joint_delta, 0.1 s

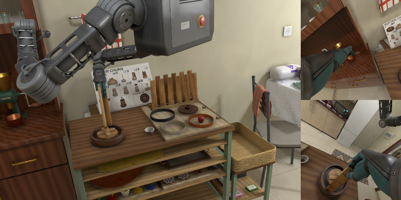R joints 47 2 -49 49 77 -95 -104, 487 21 241, -8 8 -99, -74 67 11, 3, tips 16 38 124, 24 57 125, 6 55 126, -10 42 56. L joints 22 52 -11 113 51 -80 16, 543 339 458, 0 -1 -100, -98 17 0, 28, tips 55 -104 74, 26 -143 97, 4 -150 106, -17 -142 101. Torso joints 637. Base. Camera -644 834 749, 64 -67 -38, -74 -66 -8

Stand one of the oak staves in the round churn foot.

R498496498494498505496497t501519493i498491497m499490496r500500500 Lt500500500i500500500m500497496r500497496 B500500500
